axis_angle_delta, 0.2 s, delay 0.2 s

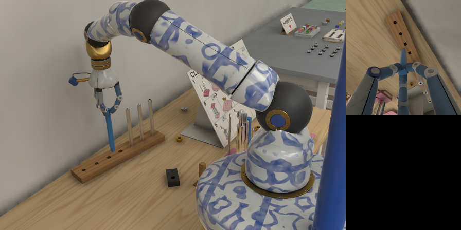R 634 -172 210, 1 1 -100, 20 -98 -1, 9, tips 0 -12 146, 11 6 146, -12 6 146. Base. Camera -45 716 785, 39 -78 -48, -90 -42 -5

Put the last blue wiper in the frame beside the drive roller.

position: -9.2 -2.1 1.0; rotation: 0.00 0.00 1.00 23.3; gripper: 0.0; thumb: 0.0 1.5 -0.8; index: -1.9 -1.1 -1.3; middle: 2.0 -1.1 -1.3
base: 0.0 0.0 0.0
